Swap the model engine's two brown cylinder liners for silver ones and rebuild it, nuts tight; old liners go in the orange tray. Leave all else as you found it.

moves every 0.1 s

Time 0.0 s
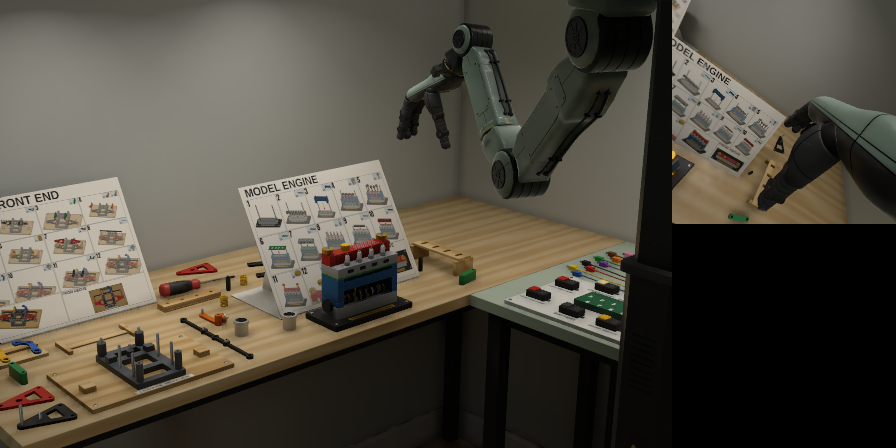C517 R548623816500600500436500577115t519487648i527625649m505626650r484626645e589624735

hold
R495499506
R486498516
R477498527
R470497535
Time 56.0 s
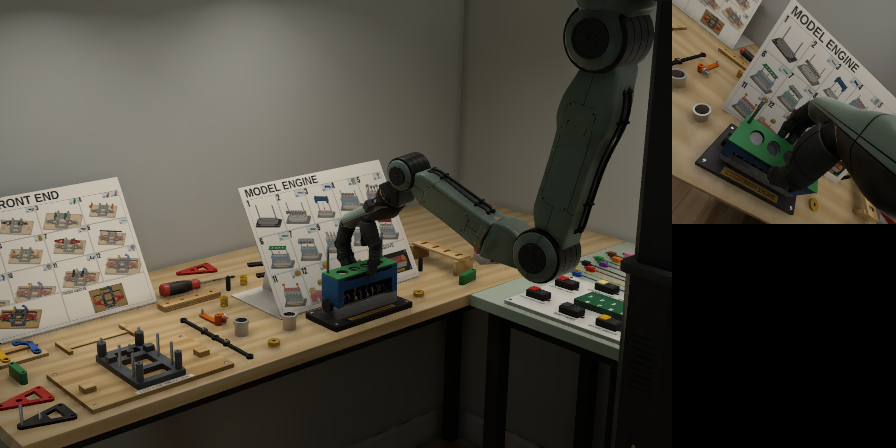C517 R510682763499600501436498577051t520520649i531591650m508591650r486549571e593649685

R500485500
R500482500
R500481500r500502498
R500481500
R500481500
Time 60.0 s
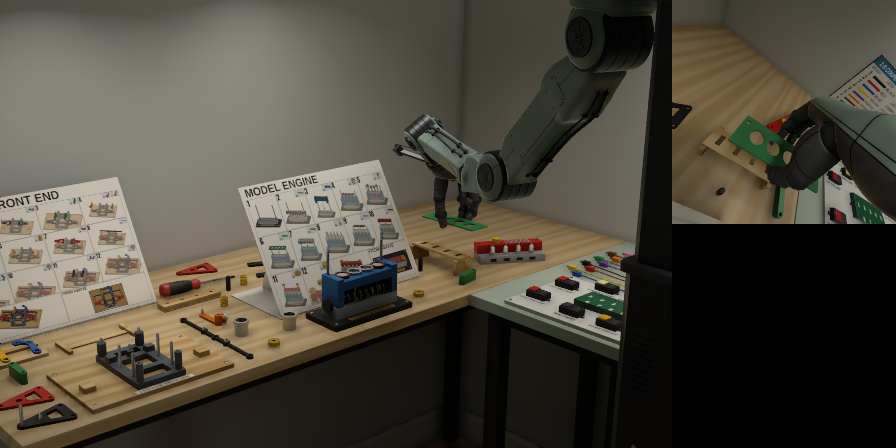C517 R569677834502600501579498562051t519521649i531591650m508591650r486552567e582624732

hold
R499514500
R498530501
R498538502
R498538502501500501500
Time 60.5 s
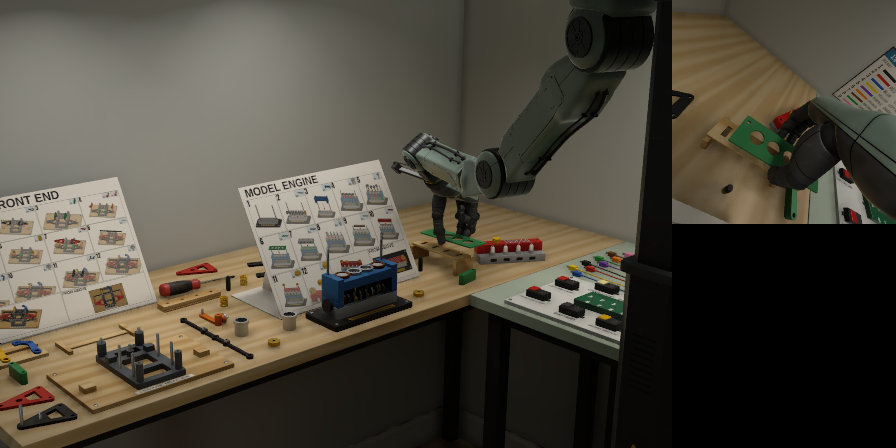C517 R568687834502600500579498562051t519521649i531591650m508591650r486552567e581623733

R499528500
R500515499
R500507500
R500504500
hold
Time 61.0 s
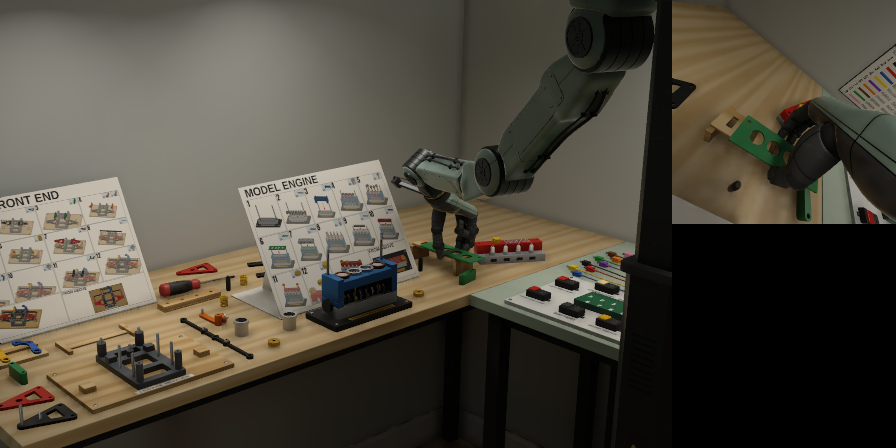C517 R568696834501600501579498562051t519521649i531591650m508591650r486552567e581622734

R500501500
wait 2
Rt500508499i500496499m499496499
Rt500503500i500499500m500499500
Rt500499500i500501500m500501500
hold
Rt500499500i500501500m500501500
Rt500499500i500501500m500501500
Rt500497500i500503500m500503500
Rt500494500i500506500m500506500r500498503
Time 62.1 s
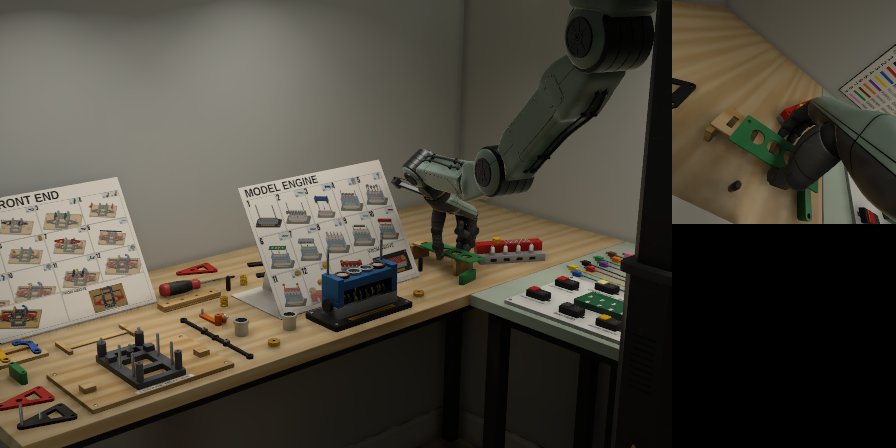C517 R568697834501600501579498562056t519518649i531593650m508594650r486552567e581622734

Rt500493500i500507500m500507500r500497507
Rt500495500r500497509
Rm500502500r500498507
Rr500500505
R500498500r500500503
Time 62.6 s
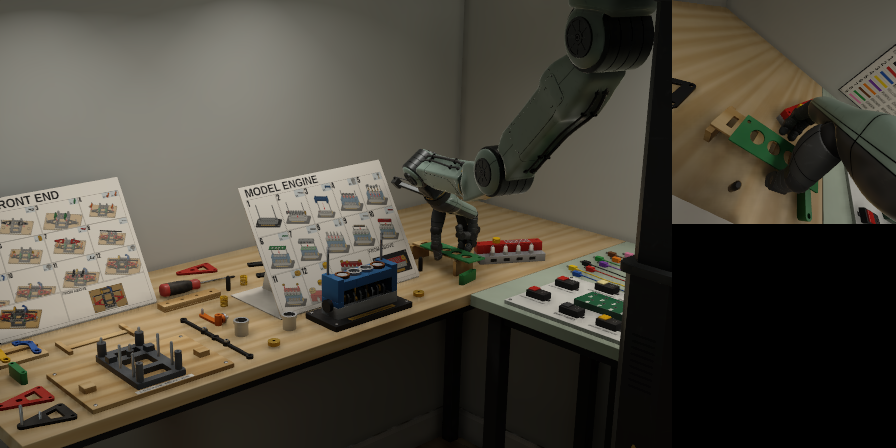C517 R568697834501600501579498562070t519512649i531600650m508601650r487548577e581622734

R500492500r500500502
R500484499
R502478497500497500500r500500501
R504476492500494500500
R502476487500492499500
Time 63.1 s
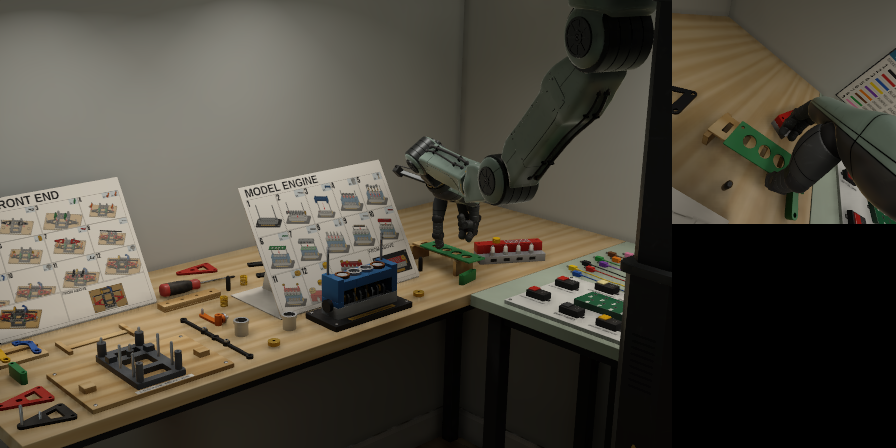C517 R569688833501600502576498565070t519511649i531600650m508601650r487548580e583627730

R498477484500490499500
R496481484499490500500
R496486487499492500500
R497493493500495500500
R499498498500498500500
